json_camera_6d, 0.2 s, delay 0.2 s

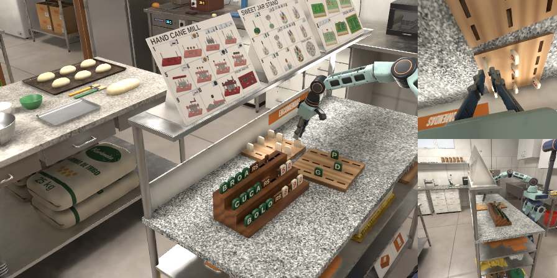R 417 -22 2024, -19 74 64, -67 38 -64, 17. Base. Camera 1046, -4 -88 -48
{"arm": {"position": [0.417, -0.022, 2.024], "rotation": [0.715, 0.553, -0.427, -0.672, 0.376, -0.638], "gripper": 0.017}, "base": [0.000, 0.000, 0.000]}

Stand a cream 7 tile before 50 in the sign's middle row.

{"arm": {"position": [0.418, -0.002, 2.035], "rotation": [0.715, 0.553, -0.428, -0.673, 0.376, -0.637], "gripper": 0.025}, "base": [0.000, 0.000, 0.000]}
